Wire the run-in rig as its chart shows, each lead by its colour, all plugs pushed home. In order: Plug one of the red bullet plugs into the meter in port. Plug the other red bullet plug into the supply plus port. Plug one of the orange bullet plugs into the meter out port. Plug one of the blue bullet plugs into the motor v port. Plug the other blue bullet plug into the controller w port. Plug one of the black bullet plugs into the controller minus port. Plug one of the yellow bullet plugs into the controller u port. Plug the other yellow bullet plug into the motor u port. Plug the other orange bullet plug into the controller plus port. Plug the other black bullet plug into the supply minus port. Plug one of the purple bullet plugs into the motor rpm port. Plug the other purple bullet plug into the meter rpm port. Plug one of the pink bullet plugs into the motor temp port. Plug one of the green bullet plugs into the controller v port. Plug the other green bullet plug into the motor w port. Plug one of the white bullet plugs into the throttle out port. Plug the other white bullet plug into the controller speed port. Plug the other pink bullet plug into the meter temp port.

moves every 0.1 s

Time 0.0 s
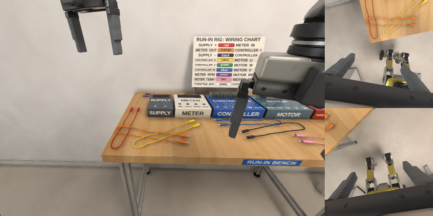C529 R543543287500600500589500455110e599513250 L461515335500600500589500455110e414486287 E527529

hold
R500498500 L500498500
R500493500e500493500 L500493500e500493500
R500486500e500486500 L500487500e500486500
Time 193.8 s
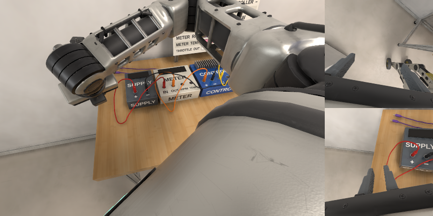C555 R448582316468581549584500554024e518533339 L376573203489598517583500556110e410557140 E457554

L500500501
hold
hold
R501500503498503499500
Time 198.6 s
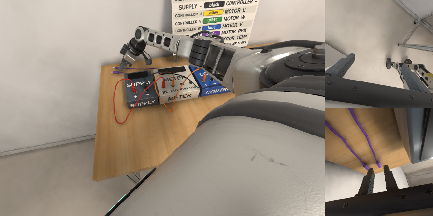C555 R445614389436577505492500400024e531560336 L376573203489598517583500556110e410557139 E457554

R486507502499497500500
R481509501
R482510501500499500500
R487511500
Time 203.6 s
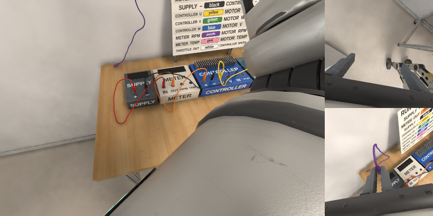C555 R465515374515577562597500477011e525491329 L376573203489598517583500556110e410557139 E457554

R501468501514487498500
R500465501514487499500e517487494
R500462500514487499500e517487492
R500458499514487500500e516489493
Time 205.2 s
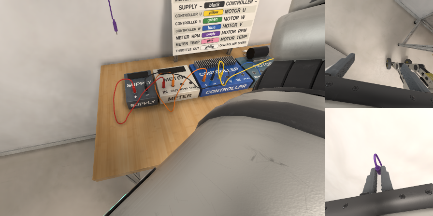C555 R466434360446510584584500554011e548478318 L376573203489598517583500556110e410557139 E457554

R512488449501481500500e522504498
R513500447499481499500
R512515449498481499500e519516509
R511527452498482498500e519521513
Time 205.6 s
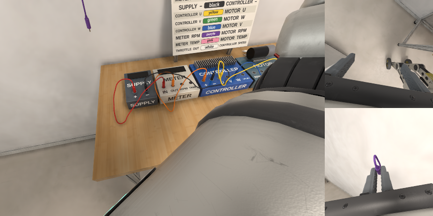C555 R471433337425510566566500575011e557482319 L376573203489598517583500556110e410557140 E457554

R510537458497484497500
R509542461497486497500
R509543464497487497500
R508540468498488496500
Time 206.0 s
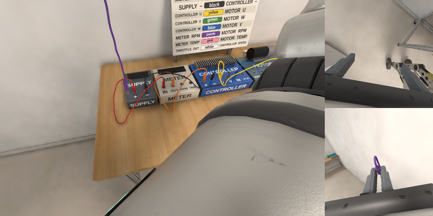C555 R475447322414513550550500586011e566492324 L376573203489598517583500556110e410557139 E457554

R506531476498490497500
R504521484499493498500
R501511491
hold
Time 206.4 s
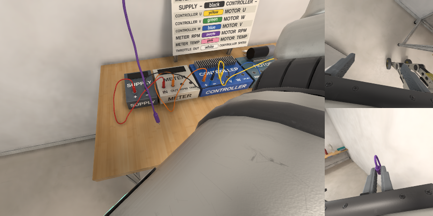C555 R478459312409517538539500592011e570497325 L376573203489598517583500556110e410557139 E457554

R500500500499500499500
hold
hold
hold
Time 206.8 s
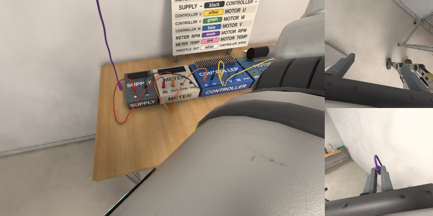C555 R478459312409518538539500592011e570497325 L376573203489598517583500556110e410557139 E457554

hold
hold
hold
hold
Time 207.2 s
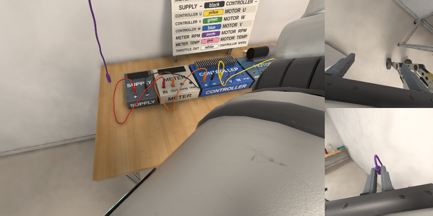C555 R478459312409518538539500592011e570497325 L376573203489598517583500556110e410557139 E457554

hold
hold
hold
hold
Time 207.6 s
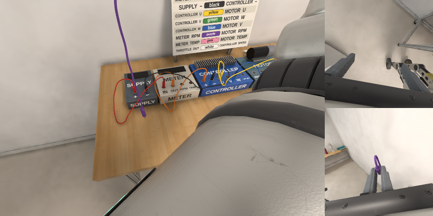C555 R478459312409518538539500592011e570497325 L376573203489598517583500556110e410557139 E457554

hold
hold
hold
hold
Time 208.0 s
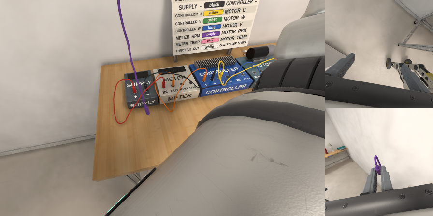C555 R478459312409518538539500592011e570497325 L376573203489598517583500556110e410557139 E457554

hold
hold
hold
hold
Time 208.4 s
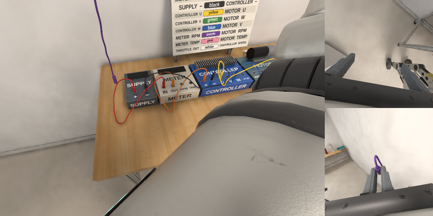C555 R478459312409518538539500592011e570497325 L376573203489598517583500556110e410557139 E457554

hold
hold
hold
hold
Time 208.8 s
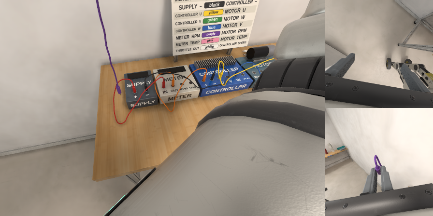C555 R478459312409518538539500592011e570497325 L376573203489598517583500556110e410557139 E457554

hold
hold
hold
hold
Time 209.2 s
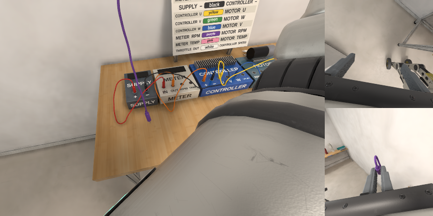C555 R478459312409518538539500592011e570497325 L376573203489598517583500556110e410557139 E457554

hold
hold
hold
hold
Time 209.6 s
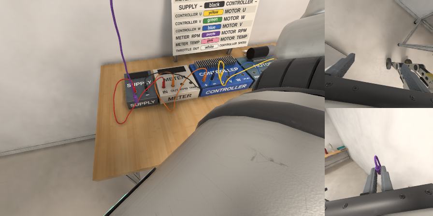C555 R478459312409518538539500592011e570497325 L376573203489598517583500556110e410557139 E457554

hold
hold
hold
hold
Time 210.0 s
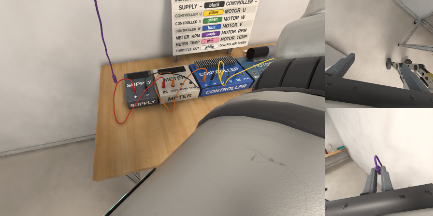C555 R478459312409518538539500592011e570497325 L376573203489598517583500556110e410557139 E457554

hold
hold
hold
hold
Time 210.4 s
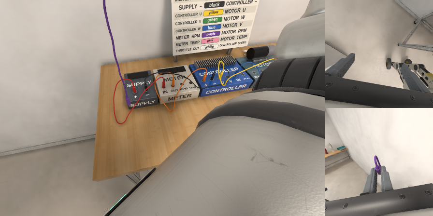C555 R478459312409518538539500592011e570497325 L376573203489598517583500556110e410557139 E457554

hold
hold
hold
hold
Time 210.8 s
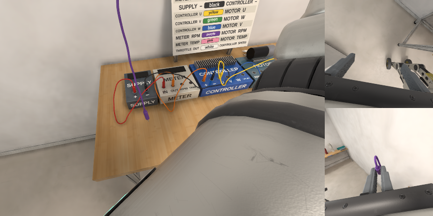C555 R478459312409518538539500592011e570497325 L376573203489598517583500556110e410557139 E457554

hold
hold
hold
hold
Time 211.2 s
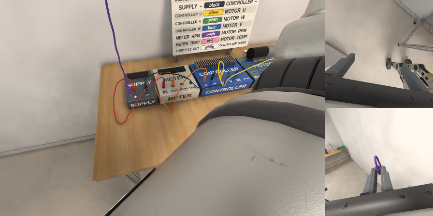C555 R478459312409518538539500592011e570497325 L376573203489598517583500556110e410557139 E457554

hold
hold
hold
hold
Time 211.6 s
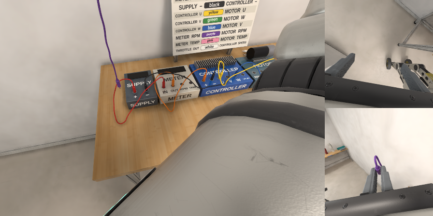C555 R478459312409518538539500592011e570497325 L376573203489598517583500556110e410557139 E457554

hold
hold
hold
hold
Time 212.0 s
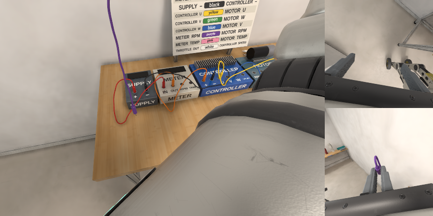C555 R478459312409518538539500592011e570497325 L376573203489598517583500556110e410557139 E457554

hold
hold
hold
hold
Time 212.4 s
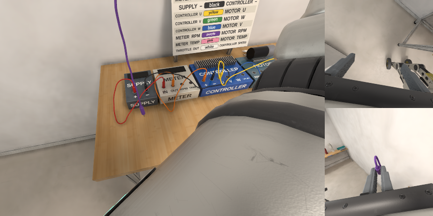C555 R478459312409518538539500592011e570497325 L376573203489598517583500556110e410557139 E457554

hold
hold
hold
hold
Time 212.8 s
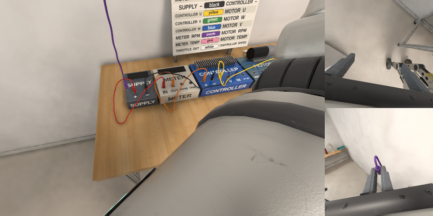C555 R478459312409518538539500592011e570497325 L376573203489598517583500556110e410557139 E457554

hold
hold
hold
hold
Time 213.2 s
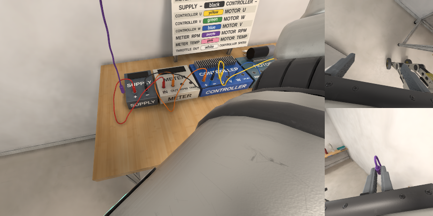C555 R478459312409518538539500592011e570497325 L376573203489598517583500556110e410557139 E457554

hold
hold
hold
hold
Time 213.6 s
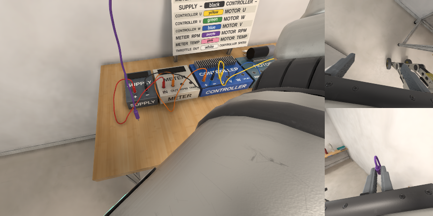C555 R478459312409518538539500592011e570497325 L376573203489598517583500556110e410557139 E457554

hold
hold
hold
hold
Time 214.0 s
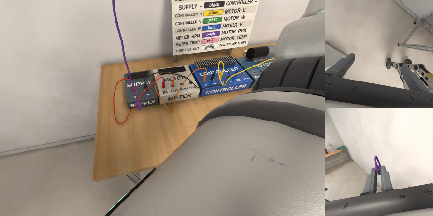C555 R478459312409518538539500592011e570497325 L376573203489598517583500556110e410557139 E457554

hold
hold
hold
hold
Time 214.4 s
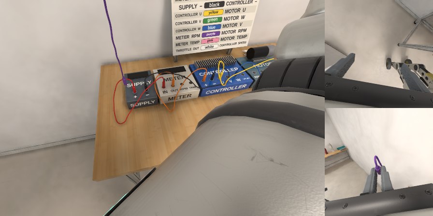C555 R478459312409518538539500592011e570497325 L376573203489598517583500556110e410557139 E457554

hold
hold
hold
hold
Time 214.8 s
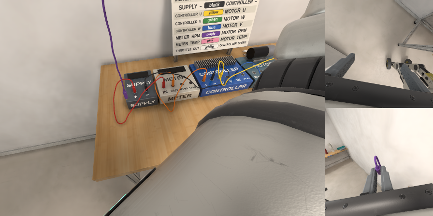C555 R478459312409518538539500592011e570497325 L376573203489598517583500556110e410557139 E457554

hold
hold
hold
hold
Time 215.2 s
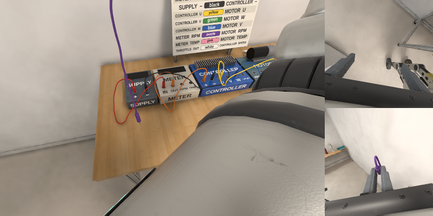C555 R478459312409518538539500592011e570497325 L376573203489598517583500556110e410557139 E457554

hold
hold
hold
hold
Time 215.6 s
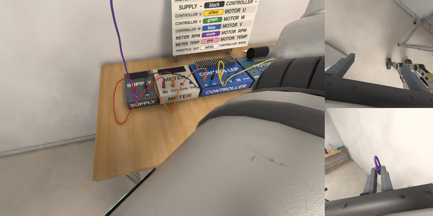C555 R478459312409518538539500592011e570497325 L376573203489598517583500556110e410557139 E457554

hold
hold
hold
hold
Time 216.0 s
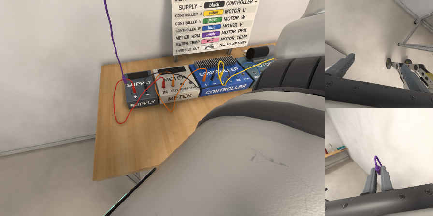C555 R478459312409518538539500592011e570497325 L376573203489598517583500556110e410557139 E457554

hold
hold
hold
hold
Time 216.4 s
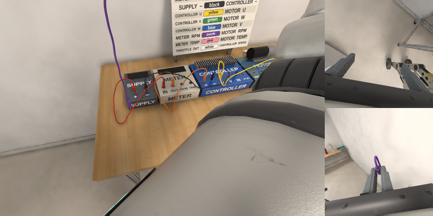C555 R478459312409518538539500592011e570497325 L376573203489598517583500556110e410557139 E457554

hold
hold
hold
hold
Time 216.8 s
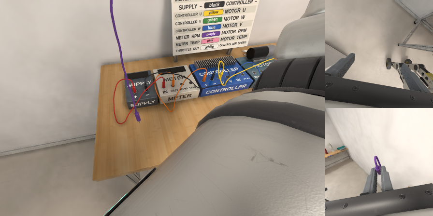C555 R478459312409518538539500592011e570497325 L376573203489598517583500556110e410557139 E457554

hold
hold
hold
hold
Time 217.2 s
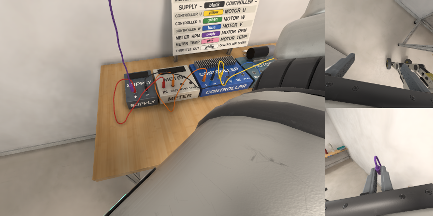C555 R478459312409518538539500592011e570497325 L376573203489598517583500556110e410557139 E457554

hold
hold
hold
hold
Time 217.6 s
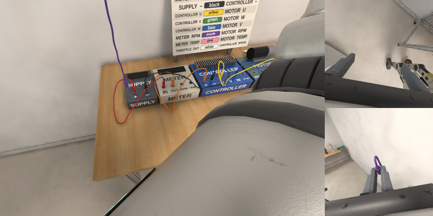C555 R478459312409518538539500592011e570497325 L376573203489598517583500556110e410557139 E457554

hold
hold
hold
hold
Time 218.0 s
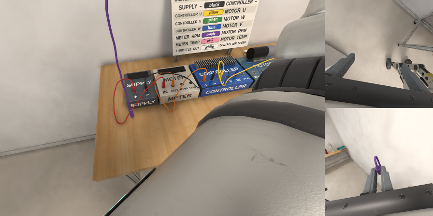C555 R478459312409518538539500592011e570497325 L376573203489598517583500556110e410557139 E457554

hold
hold
hold
hold
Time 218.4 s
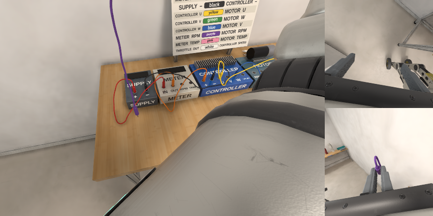C555 R478459312409518538539500592011e570497325 L376573203489598517583500556110e410557139 E457554

hold
hold
hold
hold
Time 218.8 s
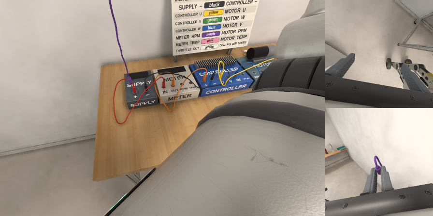C555 R478459312409518538539500592011e570497325 L376573203489598517583500556110e410557139 E457554

hold
hold
hold
hold
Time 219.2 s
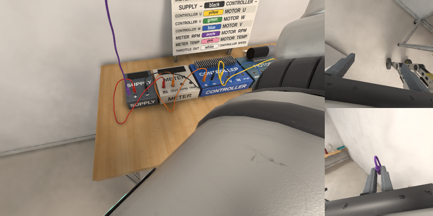C555 R478459312409518538539500592011e570497325 L376573203489598517583500556110e410557139 E457554

hold
hold
hold
hold
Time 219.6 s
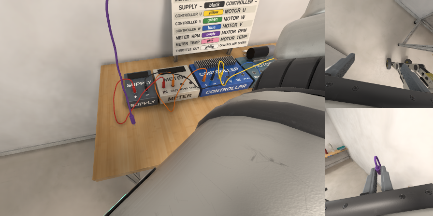C555 R478459312409518538539500592011e570497325 L376573203489598517583500556110e410557139 E457554

hold
hold
hold
hold
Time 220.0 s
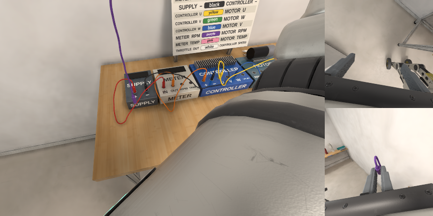C555 R478459312409518538539500592011e570497325 L376573203489598517583500556110e410557139 E457554

hold
hold
hold
hold
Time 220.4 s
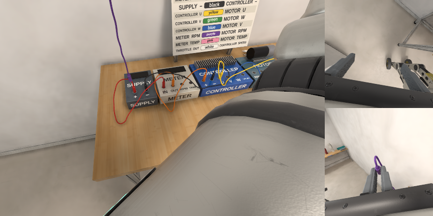C555 R478459312409518538539500592011e570497325 L376573203489598517583500556110e410557139 E457554

hold
hold
hold
hold
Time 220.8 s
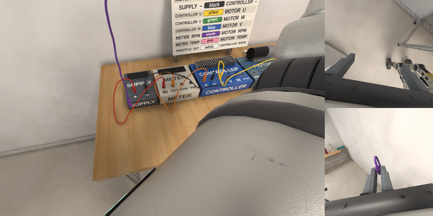C555 R478459312409518538539500592011e570497325 L376573203489598517583500556110e410557139 E457554

hold
hold
hold
hold
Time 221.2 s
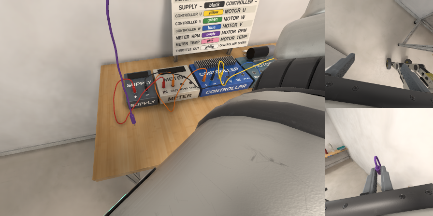C555 R478459312409518538539500592011e570497325 L376573203489598517583500556110e410557139 E457554

hold
hold
hold
hold
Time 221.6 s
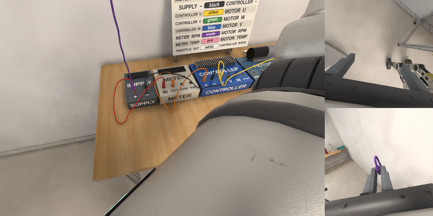C555 R478459312409518538539500592011e570497325 L376573203489598517583500556110e410557139 E457554

hold
hold
hold
hold
